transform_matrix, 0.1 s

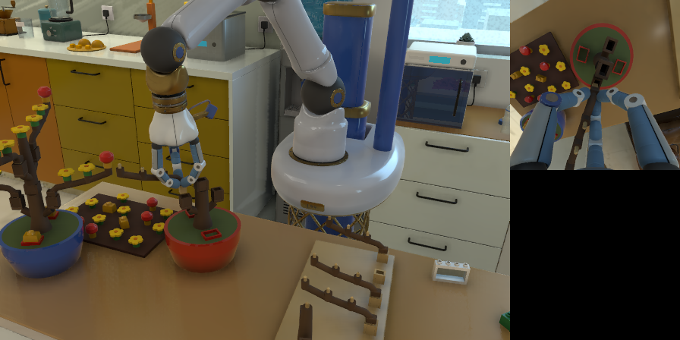R 514 -153 187, -9 0 -100, 79 61 -7, 8, tips 0 -16 145, 8 6 143, -8 6 143. Base. Camera 1198 289 585, -84 -35 -42, -39 92 1
matrix: -0.611 0.786 -0.087 0.514 0.789 0.614 0.005 -0.153 0.057 -0.066 -0.996 0.187; gripper: 0.008; thumb: 0.000 -0.016 0.145; index: 0.008 0.006 0.143; middle: -0.008 0.006 0.143
base: 0.000 0.000 0.000

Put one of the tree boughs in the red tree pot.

matrix: -0.619 0.782 -0.076 0.513 0.784 0.621 -0.001 -0.149 0.047 -0.060 -0.997 0.180; gripper: 0.011; thumb: 0.000 0.011 0.128; index: -0.008 -0.019 0.123; middle: 0.005 -0.008 0.133
